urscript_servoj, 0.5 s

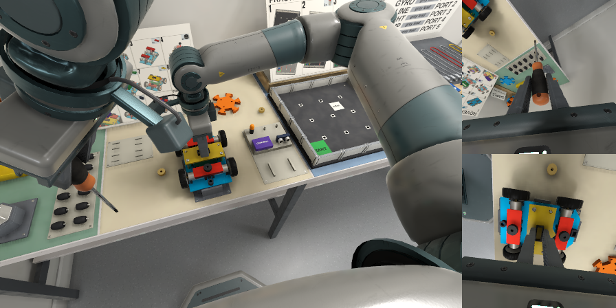R joints 91 23 -98 112 -92 83 -1, 523 -50 85, 1 -1 -100, 100 0 1, 16. L joints 141 14 -100 138 -54 93 -8, 342 145 342, 24 50 -83, -89 45 1, 32. Torso joints 655. Base. Camera 127 -21 587, 57 -16 -80, -27 -96 0
servoj([1.5955, 0.4068, -1.7124, 1.9578, -1.6144, 1.4535, -0.0195]) # right
rq_move(224) # right
servoj([2.4600, 0.2425, -1.7446, 2.4024, -0.9428, 1.6214, -0.1457]) # left
rq_move(191) # left
set_torso([0.655])
set_base([0.000, 0.000, 0.0000])

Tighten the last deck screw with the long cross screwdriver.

servoj([1.5961, 0.3936, -1.7243, 1.9634, -1.6354, 1.4629, 0.0017]) # right
rq_move(194) # right
servoj([2.4586, 0.2427, -1.7459, 2.4012, -0.9444, 1.6221, -0.1470]) # left
rq_move(254) # left
